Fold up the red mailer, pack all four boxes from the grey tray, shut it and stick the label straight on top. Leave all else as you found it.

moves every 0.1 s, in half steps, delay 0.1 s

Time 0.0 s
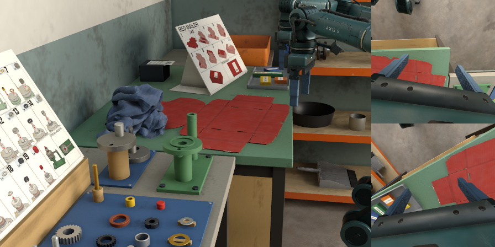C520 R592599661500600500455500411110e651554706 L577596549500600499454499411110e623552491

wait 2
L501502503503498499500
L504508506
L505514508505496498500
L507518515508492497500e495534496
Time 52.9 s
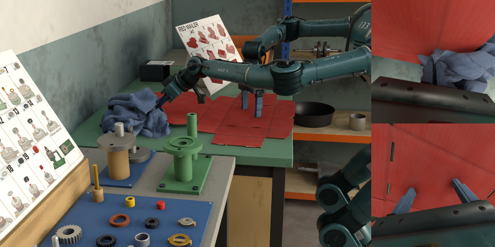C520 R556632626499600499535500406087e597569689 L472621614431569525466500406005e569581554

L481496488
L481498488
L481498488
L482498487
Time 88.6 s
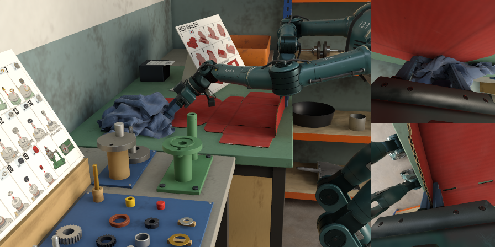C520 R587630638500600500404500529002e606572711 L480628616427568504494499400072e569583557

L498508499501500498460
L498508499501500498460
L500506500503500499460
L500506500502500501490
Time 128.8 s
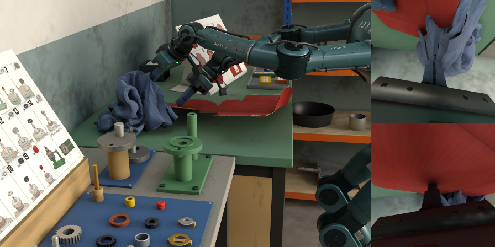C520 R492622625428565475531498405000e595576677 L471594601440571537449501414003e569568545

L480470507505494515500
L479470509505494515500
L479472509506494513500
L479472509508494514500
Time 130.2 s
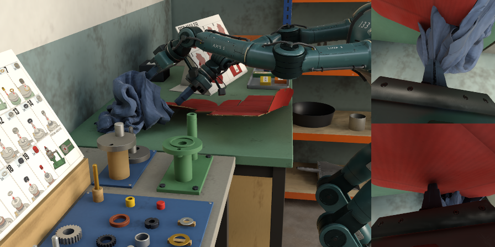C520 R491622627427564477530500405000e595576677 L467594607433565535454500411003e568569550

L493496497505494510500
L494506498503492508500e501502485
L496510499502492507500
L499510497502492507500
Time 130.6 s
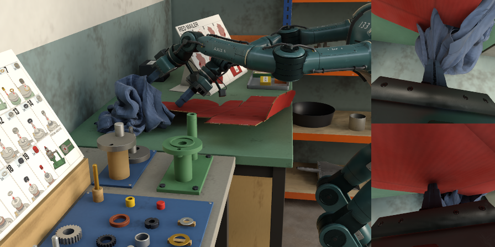C520 R491624627428565477530500405000e595577677 L467598607431565533457500410003e568570549

L500514496502492505500
L498518495501492503500
L500520494501492503500
L502524494500494504500
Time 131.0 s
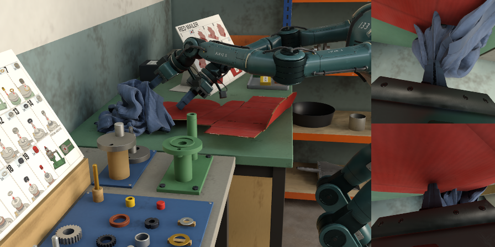C520 R492626627429567477530500405000e595578676 L468603607429564530462500408003e568572547

L502526494499492502500
L502530494
R512518502 L504530495498494499500
R518496503 L502524494498494499500
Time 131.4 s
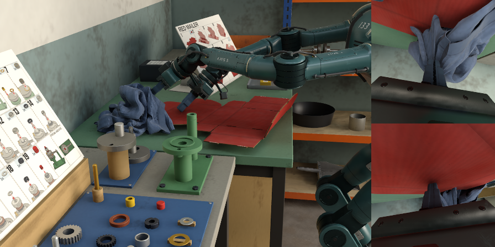C520 R493628627431569478530500405000e596578676 L469608606428564527465500406003e569575546

R529468502500504494500
R549454499496518488500
R567450491491534479530
R586450481485550471500
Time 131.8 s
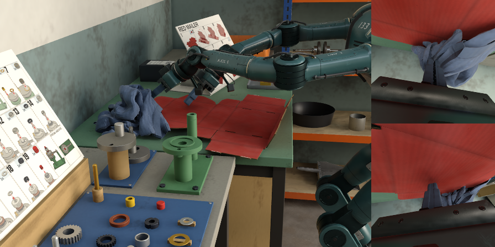C520 R501621627434573483522497402000e596573682 L469609606427564525467500406003e569575546

R601450476483564466500 L502506501500500500500
R606450474484568464500
R606452474482570463500
R604460473481570465500
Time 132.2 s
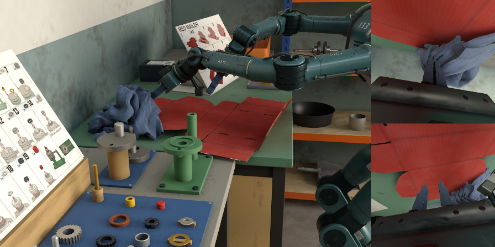C520 R522610622449586500475486404029e596562683 L469610606427564525467500406003e569576546

R603470471482570468500
R600480467481574471500
R600490461479580475500
R598498460483582478500
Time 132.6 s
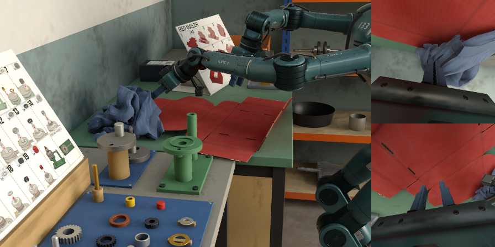C520 R543604616472596509427485434030e596557678 L469610606427564525467500406003e569576546

R594504461484580481500
R591506462483578483500
R591506464483578483500
R591504462483578483500e500500504
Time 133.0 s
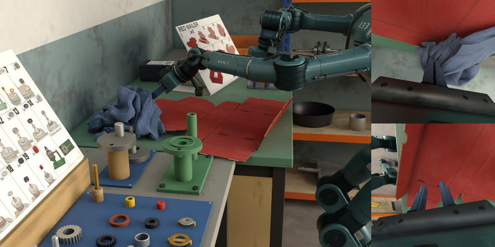C520 R563604608491599507401491488030e595559674 L470610606427564525467500406003e569576546

R582506465484572485500e501494509
R551504479491546490500e500496504
R518502492496516494500
hold
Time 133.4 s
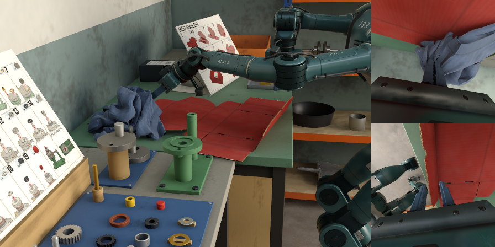C520 R577605603501600500405501530030e595559675 L470610606427564525467500406003e569575546

hold
hold
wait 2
R502500501
hold
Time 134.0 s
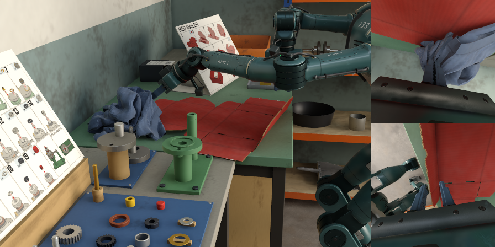C520 R577605603502600500405502530030e595559675 L470610606427564525467500406003e569576546

hold
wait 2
R487508461490506505512
R473516424482510508500
R469524411479512509500
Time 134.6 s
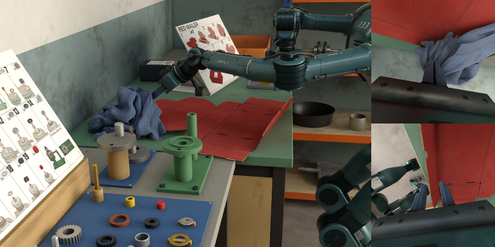C520 R576606600500600497405501531034e595559674 L470610606427564525467500406003e569576546

R471532423479510509500
R479550449487506506500
R484564475
R488566491
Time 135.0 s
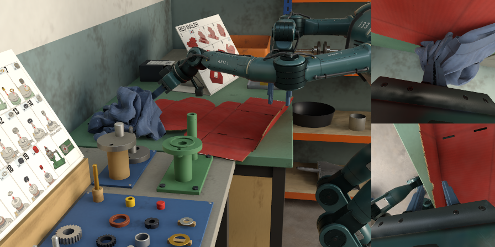C520 R571613584495599485407501538042e595564665 L470610606427564525467500406003e569576546

R491556496
R493548497
R494542498499500502460
R494526500499500502460
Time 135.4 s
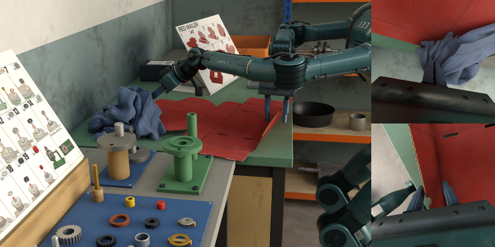C520 R569626583495599484407501538042e595571663 L470610606427564525467500406003e569576546

R493508502498500499462
R493500502
R495502502500500500500
R495502502
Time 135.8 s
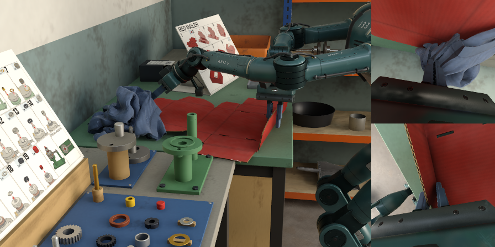C520 R567629583494598484407501538011e595573663 L470610606427564525467500406003e569576546

R495502502
R492502503
hold
R497502503
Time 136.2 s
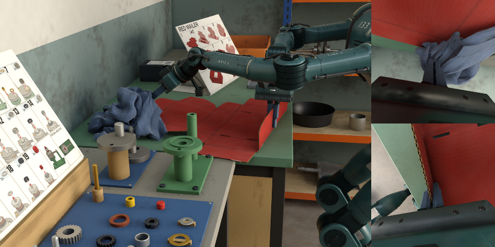C520 R566629583494598484408500538003e595573663 L470610606427564525467500406003e569576546

R497502501
hold
hold
hold
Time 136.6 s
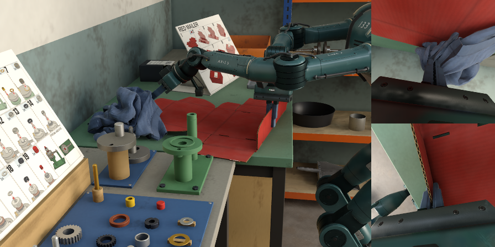C520 R565629584494598484408501538003e595573663 L470610606427564525467500406003e569576546

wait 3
R501502503 L499500502
R508502512 L495498507501498503500
R517502523 L491494512502498505500
R520502531500496500500 L488494515502498507500
R520502531 L486494514503498508500
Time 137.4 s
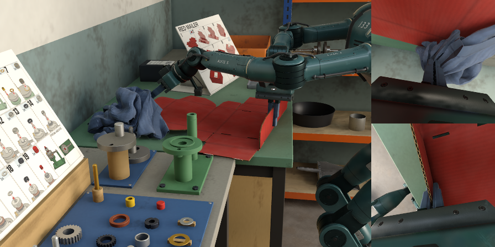C520 R568629587493598484407500537003e595572666 L468610608426562525468500405003e569576547

R519502529 L486494514503498508500
R521502529499498497500 L486492514503498508500
R521502529499496497500 L486492514502498507500
R521502529 L486494514501496509500
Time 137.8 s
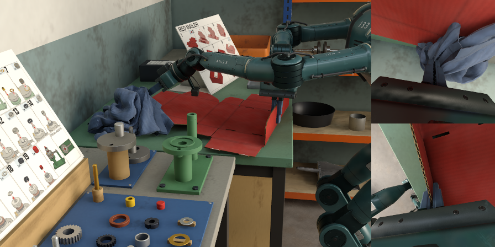C520 R572629593494598484407500536003e595572674 L465608610422558525469500405003e568576551

R521502529501496498500 L485492516503496510500
R523502530 L485492516503498508500
R525502529499496497500 L485492516503498508500
R528502528 L484490513503498510500
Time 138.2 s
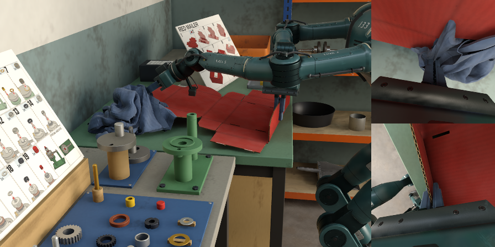C520 R575629600493598484406499534003e595572681 L463608614419554524471500404003e568576555

R531504527500496496500 L482490514502498511500
R535504526 L478488513504496512500
R537506527 L476486512504496512500
R538506525500496489500 L476486508502498511500
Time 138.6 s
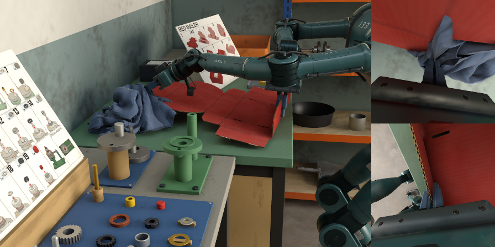C520 R577628606490598483406496533003e597572688 L461607618417550524473501404003e568577559

R536508513 L478488500502498511500
hold
L481488493
hold
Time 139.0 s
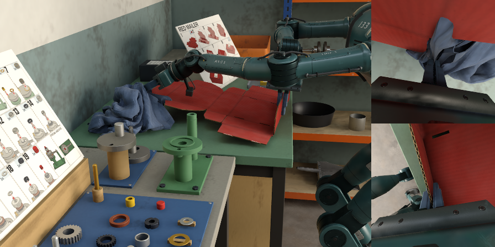C520 R578628609490598483405495532003e598571693 L461607619416548524473501404003e568577562

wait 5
R530508494
R533508493
R536508495
R538510495
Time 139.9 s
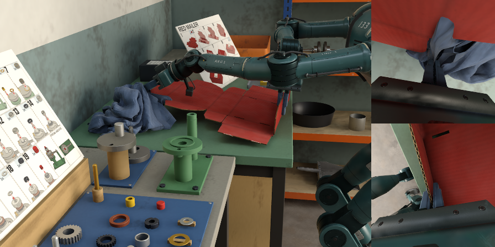C520 R579628609489598483405495532003e598571693 L461607619416548524473501404003e568577562

R539510493
R539510493
R541510494
R543512495
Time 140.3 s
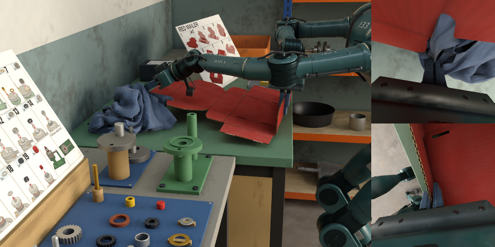C520 R580628609489598483406495532003e598571693 L461607619416548524473501404003e568577562

R543512495
R541510492
R541510492
hold
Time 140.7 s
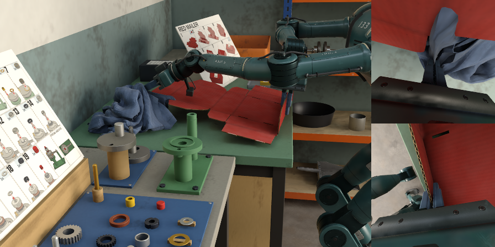C520 R582628609488598483406494532003e598571693 L461607619416548524473501404003e568578561

R538512495
hold
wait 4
R541512494
R546512492
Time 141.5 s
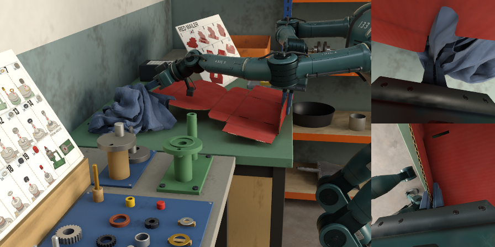C520 R582628609488598483406494532003e598571693 L461607619416548524473501404003e568578561

R550514493
R552514494
R552514492
R555514491
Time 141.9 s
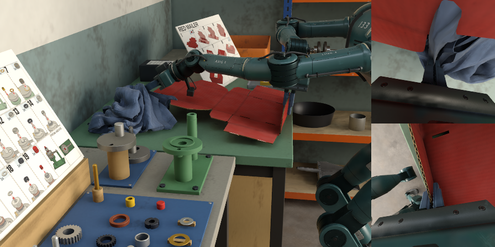C520 R583628609487598483406493533003e598571693 L462607620416549524472501404003e568578561

R550514491
R550514493
R552514494
R554514493
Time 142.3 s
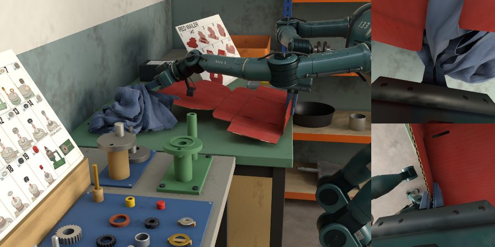C520 R586628609487598483406493533003e598571693 L462607619416548524473501404003e568578561

hold
hold
hold
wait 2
R536512495 L483488487499500504500
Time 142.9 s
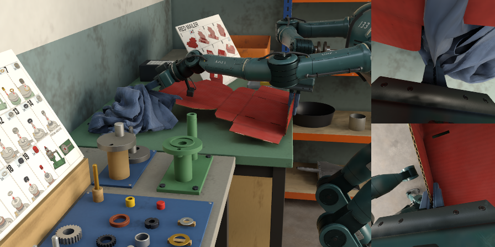C520 R587628608487598484406493533003e598571693 L462607619416548524473501404003e568578561

R531512497 L493492485497502501500
R527510497 L497496484498504499500
R520510497 L501500485499504497500
R513508499 L506502489498504495500e499492487
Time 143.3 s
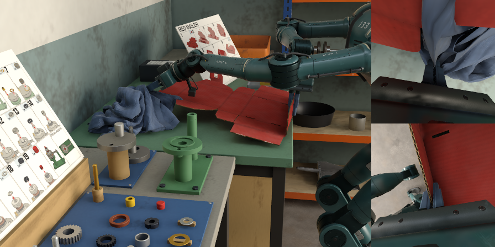C520 R587628609490598483405495532003e598572693 L464608618417550525471500404003e568578558

R508506501 L509504488498504495500e497490484
R504504501 L512504490496506494500
R499502502 L515508489497506492500
R493502502 L516508491497506492500
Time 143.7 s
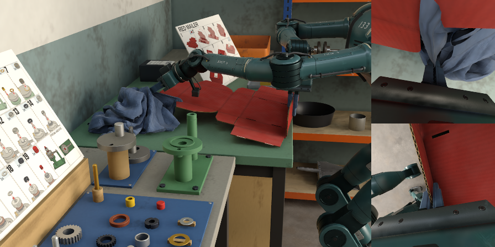C520 R587629609494598483405499531003e598572693 L467609617421555528467500406003e568577553

R490502503501500498523 L518510492497504492500
L513508494
hold
L501500498500502500500
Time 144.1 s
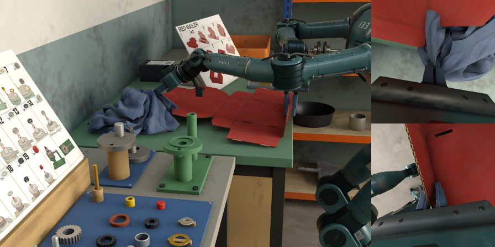C520 R586629609495599484405500531017e598573693 L470611615424559529464500407003e568577550

R500498500 L500500500
R500494500
R499484502
R503452503
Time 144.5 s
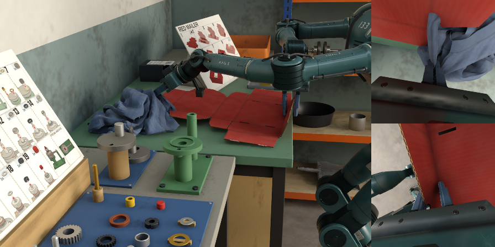C520 R586629609495599484405501531026e598572693 L470611615424559529464500407003e568577550

R505420504 L501500498498502499500
R505410504500498500500 L505496498493510502500
R495418507504490501500 L510494497485518505500
R469444514512470509500 L511494498483522506500
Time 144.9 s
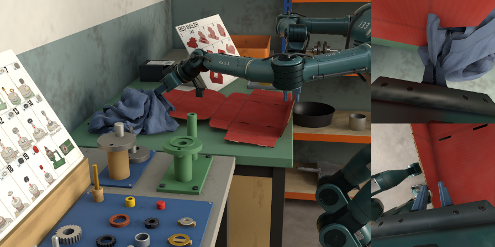C520 R586614610495598483405500531026e598565694 L471610615425559530461498408003e569577549

R445470522518448513474 L511492498481524504500
R430486527524436516500 L507504498481524504500
R422492530525428518500 L507506498483524506500
R420496530525426518500 L511500498483524506500
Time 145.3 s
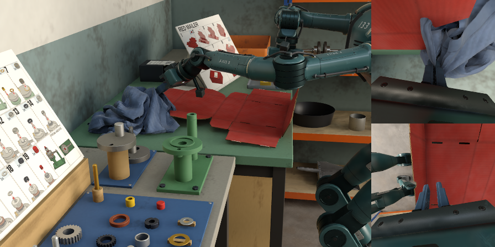C520 R576606614490599493401490497012e598558691 L473610615429561535446484417003e569575547

R418496529526428521500 L512492496481524504500
R418494529526426521500 L512492496481522504500
R417496528526424521500 L511494498483522504500
R415500526526428521500 L509496499490514503500
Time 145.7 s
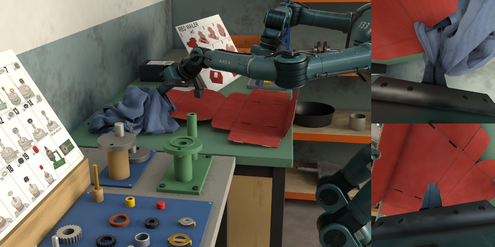C520 R558605620477597503420483443000e598555689 L475609614433563538434472431003e569574544

R415506521524434522500
R413514514521438525500
R413522510516444525500
R411532505513450526500
